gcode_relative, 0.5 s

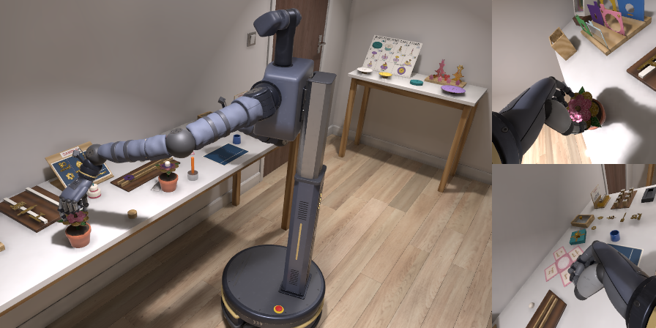R 423 -90 191, 87 10 -49, 4 -99 -13, 0, tips 21 44 81, 17 48 125, 7 44 75, -10 40 66, -22 39 59. L 583 644 129, 1 1 -100, -32 -95 -1, 40, tips 15 -9 124, 15 -85 125, 6 -43 73, -10 -40 64, -21 -39 58. Base. Camera -336 1563 1005, 27 -83 -49, -94 -34 4

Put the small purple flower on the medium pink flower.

T2 G91 G1 X15.1 Y-91.7 Z31.0 A0.0 B-0.1 C-17.6 S42.7
T2 M100 (ring) 0.0 0.0 1.0
